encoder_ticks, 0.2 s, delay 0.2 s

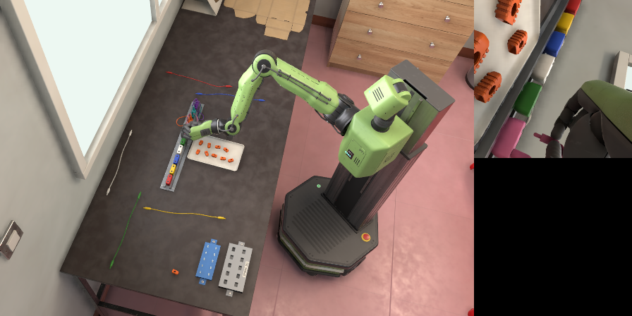R joints -49 124 106 -64 68, 536 -564 75, 21 -93 -31, 98 21 0, 0, tips 18 38 106, 19 56 108, 7 45 62, -10 43 55. Torso joints 497. Base. Camera 1145 427 1669, -37 -39 -84, -80 60 7
1485,3459,3255,1324,2816,0,18,38,106,19,56,108,7,45,62,-10,43,55,497,0,0,2048

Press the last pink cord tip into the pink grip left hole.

1485,3454,3251,1338,2820,0,19,47,101,20,47,103,7,45,63,-10,43,56,497,0,0,2048
